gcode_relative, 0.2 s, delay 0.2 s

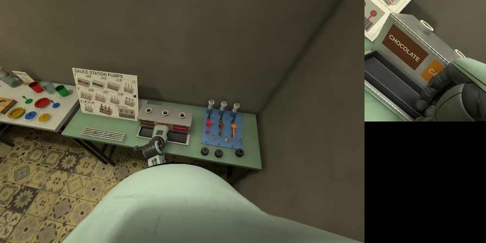R 543 55 35, 19 -6 -98, 95 -23 20, 7, tips 19 41 148, 30 69 149, 7 67 149, -14 52 67. Base. Head -8 56. Camera 100 -10 845, 55 -8 -83, -14 -99 0

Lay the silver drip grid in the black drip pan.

G91 G1 X-2.9 Y0.5 Z10.0 A0.0 B0.0 C0.0 S11.9
M100 (index) 0.9 0.8 0.8
M100 (middle) 1.1 0.7 0.1
M100 (ring) 0.0 0.5 1.9
